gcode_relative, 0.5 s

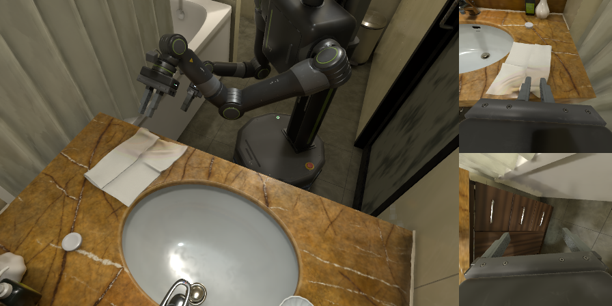R 493 -150 569, 67 47 -57, -19 -63 -75, 110. L 668 147 901, 61 51 -60, 64 -77 0, 18. Camera 679 778 1527, -25 -53 -81, -93 37 4

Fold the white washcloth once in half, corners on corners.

T2 G91 G1 X73.7 Y49.7 Z-34.4 A0.7 B-0.8 C-14.9 S46.4
